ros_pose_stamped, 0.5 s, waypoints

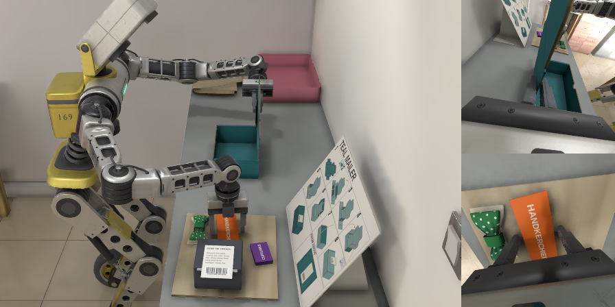R 430 -411 25, 0 0 -100, 100 3 0, 76. L 559 73 164, -8 -90 -42, -100 9 0, 9. Base. Camera 380 -1558 1001, 4 85 -53, 100 -5 0
right_pose: {position: {x: 0.4300, y: -0.4107, z: 0.0249}, orientation: {x: -0.697, y: -0.717, z: 0.000, w: 0.000}}
right_gripper: {position: 0.0759}
left_pose: {position: {x: 0.5587, y: 0.0733, z: 0.1642}, orientation: {x: 0.569, y: -0.621, z: 0.365, w: 0.397}}
left_gripper: {position: 0.0091}
base: {forward: 0.0000, left: 0.0000, turn_left: 0.000}

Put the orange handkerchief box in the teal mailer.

right_pose: {position: {x: 0.4300, y: -0.4108, z: 0.0248}, orientation: {x: -0.697, y: -0.718, z: 0.000, w: 0.000}}
right_gripper: {position: 0.0669}
left_pose: {position: {x: 0.5587, y: 0.0733, z: 0.1639}, orientation: {x: 0.570, y: -0.621, z: 0.365, w: 0.396}}
left_gripper: {position: 0.0094}
base: {forward: 0.0001, left: 0.0000, turn_left: 0.000}
